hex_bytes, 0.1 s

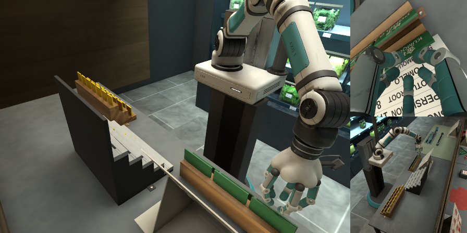R 271 469 352, -11 99 -9, -73 -14 -67, 31, tips 0 -24 147, 22 -7 147, 14 19 146, -14 19 146, -22 -7 146. Base. Camera 627, 2 55 84, 100 -3 0

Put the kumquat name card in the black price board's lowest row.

7F67F9828800800800CE3800800800800800800800800800800800800800800800800800800
